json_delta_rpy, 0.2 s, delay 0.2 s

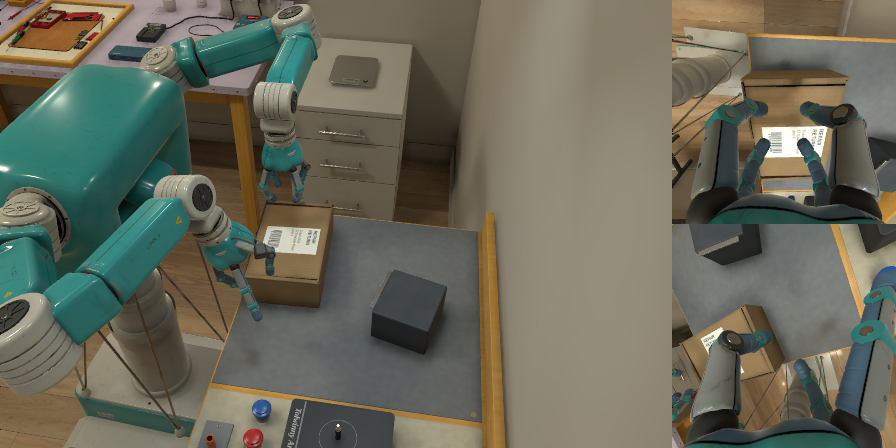R 414 -196 970, 37 17 -91, -84 -36 -41, 37, tips 0 -25 123, 96 0 109, 0 25 123, -96 0 108. L 392 75 942, 4 1 -100, 64 77 3, 50, tips 0 32 123, 31 0 123, 0 -32 123, -31 0 123. Base. Camera 696 -844 1735, -15 72 -68, 98 21 0

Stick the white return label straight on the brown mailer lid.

{"left": {"position": {"x": -2.2, "y": 35.6, "z": 11.1}, "rotation": {"roll": 0.1, "pitch": 0.5, "yaw": 0.0}, "grip": 0.49, "thumb": {"thumb_x": 0.0, "thumb_y": 3.2, "thumb_z": 0.0}, "index": {"index_x": 2.0, "index_y": 0.0, "index_z": 0.0}, "middle": {"middle_x": 0.0, "middle_y": -2.6, "middle_z": -0.2}, "ring": {"ring_x": -2.3, "ring_y": 0.0, "ring_z": 0.0}}}
